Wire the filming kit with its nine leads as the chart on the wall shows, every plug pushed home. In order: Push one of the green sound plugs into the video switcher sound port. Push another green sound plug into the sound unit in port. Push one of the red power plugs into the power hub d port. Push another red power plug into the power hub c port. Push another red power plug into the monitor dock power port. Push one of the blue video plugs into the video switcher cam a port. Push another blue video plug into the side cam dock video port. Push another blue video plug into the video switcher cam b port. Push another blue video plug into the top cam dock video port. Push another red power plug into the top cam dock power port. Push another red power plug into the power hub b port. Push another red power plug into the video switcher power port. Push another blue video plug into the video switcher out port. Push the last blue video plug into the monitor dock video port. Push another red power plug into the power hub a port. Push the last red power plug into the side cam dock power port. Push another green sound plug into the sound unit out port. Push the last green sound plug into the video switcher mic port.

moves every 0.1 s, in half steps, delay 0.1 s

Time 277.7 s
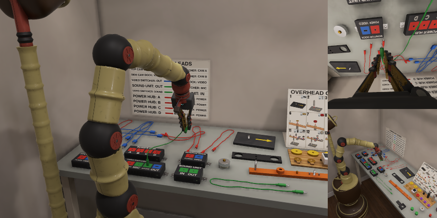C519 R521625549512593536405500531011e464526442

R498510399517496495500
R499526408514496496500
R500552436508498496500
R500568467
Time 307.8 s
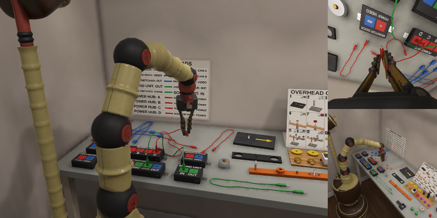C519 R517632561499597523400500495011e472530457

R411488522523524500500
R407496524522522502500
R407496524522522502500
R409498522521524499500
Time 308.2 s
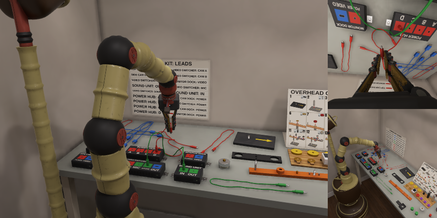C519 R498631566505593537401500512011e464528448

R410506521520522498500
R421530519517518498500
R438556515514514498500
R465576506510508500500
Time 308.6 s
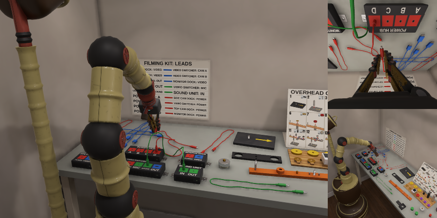C519 R481637571514587547404501527011e460528447

R487578500
R500568497
R501548496
R500524490
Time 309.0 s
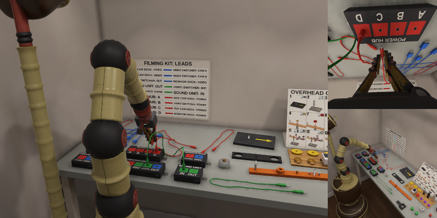C519 R480652571514587548404500528011e461531453

R497506485
R496490482
R496484482
R496482482
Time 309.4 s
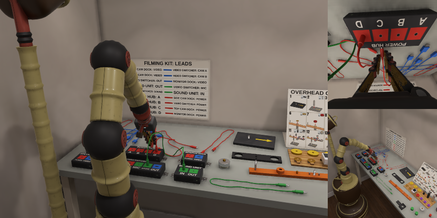C519 R479651569514586549404499528011e461531450

R496482479
R496484479
R496486479
R495488481
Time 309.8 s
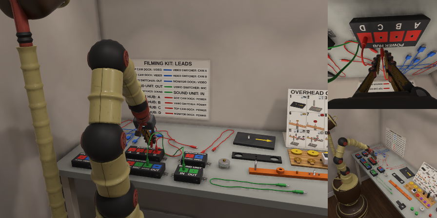C519 R478649566514586549404500528012e460530447

R495488481
R498484486
R501478493
R499476492
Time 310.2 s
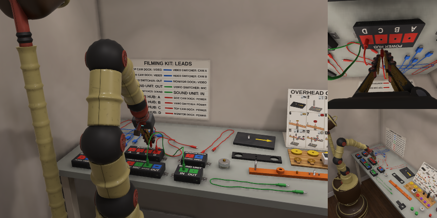C519 R478647563514586549404500528011e460529443

R497478485
R496484476
R494490475
R496494482
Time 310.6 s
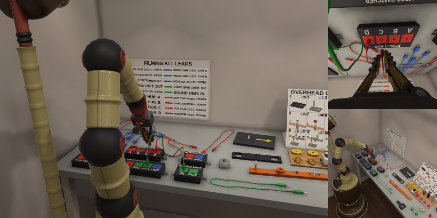C519 R476643559514586549404500528011e459529437

hold
hold
hold
hold
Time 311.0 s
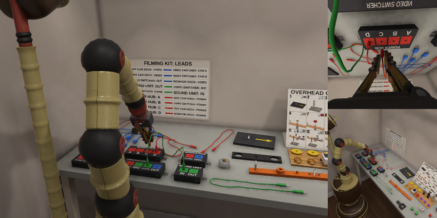C519 R476643559514587548404500528011e459529437

hold
hold
R500494497
hold
hold
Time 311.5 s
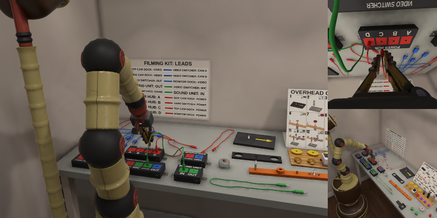C519 R476643558514586548404500528011e459528436

hold
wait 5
R497502478490500503500
R494506462483500505500
R495506471
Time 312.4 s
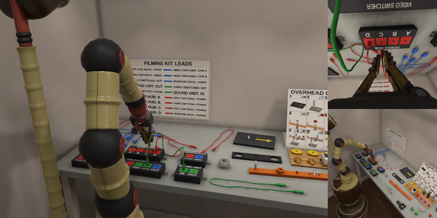C519 R476644556513589544404500528011e459528436

R499504489
R500506497
R501506498
R501508498
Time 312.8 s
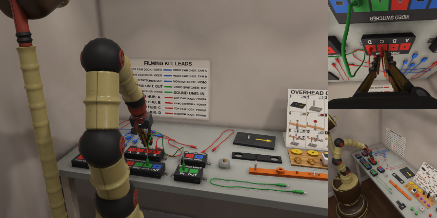C519 R475645554512590542404500528011e459528436

R501512496
R501516496
R501518496
R499522494
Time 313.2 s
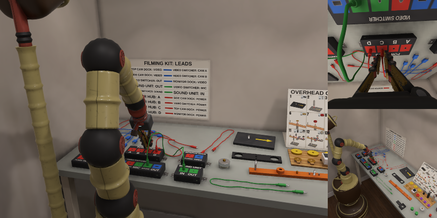C519 R475647554512590542404500528011e459528437

R501526493
R499526492
R500516490
hold
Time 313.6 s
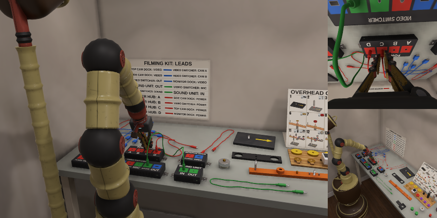C519 R475649554512589543404500528011e459529438

R500516490
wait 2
R501506493
R501498496496500502510
R501496496
